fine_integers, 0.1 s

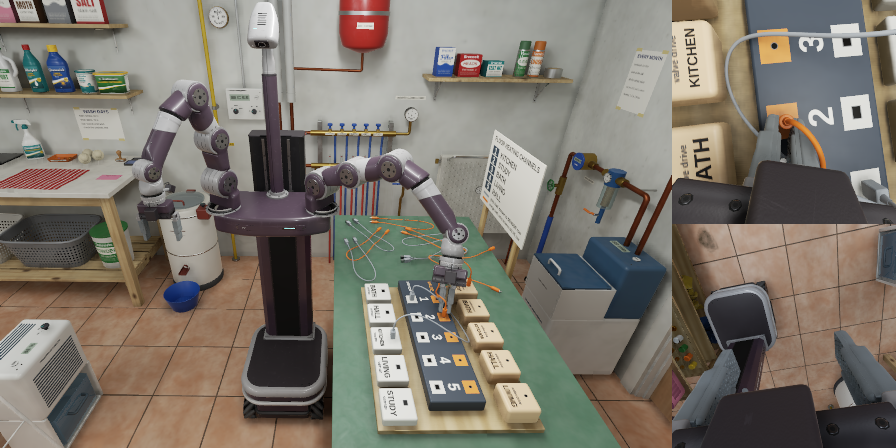R 285 -325 195, 0 0 -100, 0 -100 0, 94. L 477 567 73, 49 -13 -86, -26 -97 0, 12. Base. Camera 1330 242 823, -88 0 -48, -1 100 1
28454,-32451,19482,31409,2,16,9400,47742,56683,7313,29394,-3873,8035,1159,0,0,0

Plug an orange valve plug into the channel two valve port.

28493,-32382,19496,31407,0,17,9400,47566,56506,6343,29406,-3862,7833,0,-9,0,4
